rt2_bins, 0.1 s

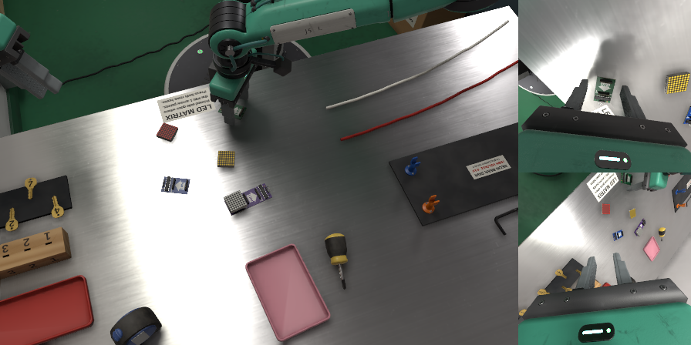R 691 -46 205, -9 53 -84, -14 83 54, 30. L 497 192 19, 0 1 -100, 100 -5 0, 56. Camera 1023 431 811, -44 -16 -88, -35 94 0

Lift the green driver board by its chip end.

0 128 128 128 128 128 128 186 128 128 128 128 128 128 125
